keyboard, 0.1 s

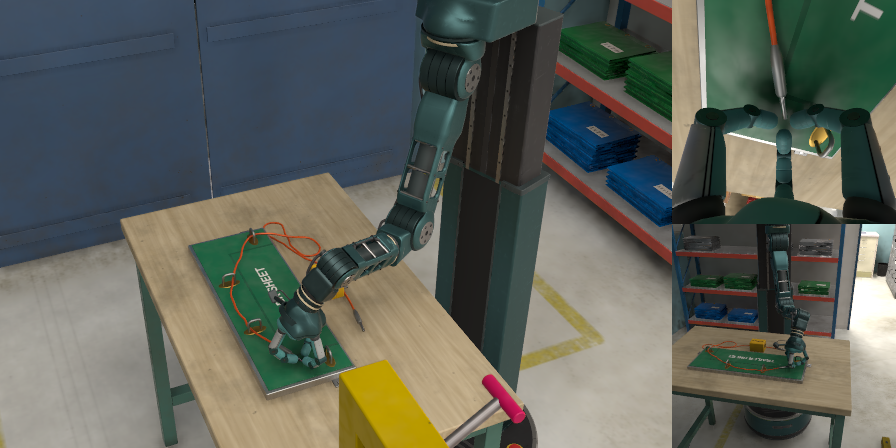R -72 1300 1418, -1 100 0, 98 1 21, 15, tips 0 -17 136, 14 8 136, -12 7 135. Base. Camera 2148, 0 56 83, 100 0 0

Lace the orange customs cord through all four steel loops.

> a3 r2 w3 e4 j1 z12
